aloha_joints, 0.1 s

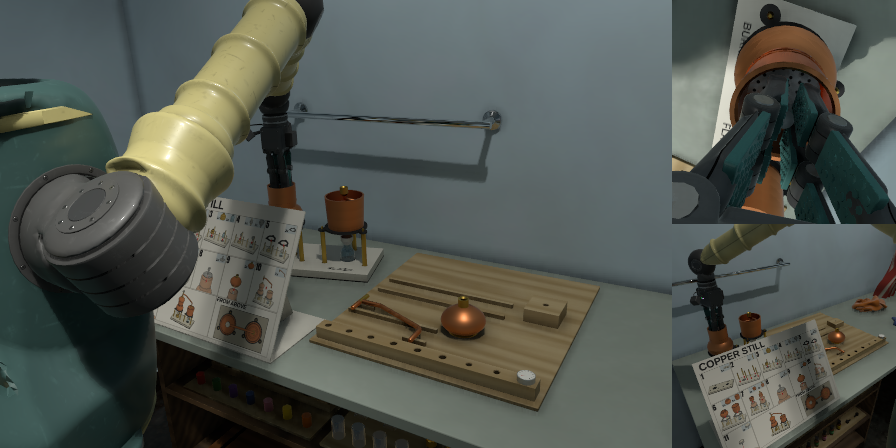R joints 121 -11 43 67 -35 -64 -58, 813 231 987, -1 -1 -100, 95 32 -1, 7. Torso joints 620. Camera -267 -781 1397, 74 58 -34, 60 -80 -6
[2.107, -0.190, 0.759, 1.174, -0.620, -1.121, -1.011, 0.07, 0.620]

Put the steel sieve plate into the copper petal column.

[2.102, -0.192, 0.755, 1.174, -0.621, -1.116, -1.011, 0.00, 0.620]
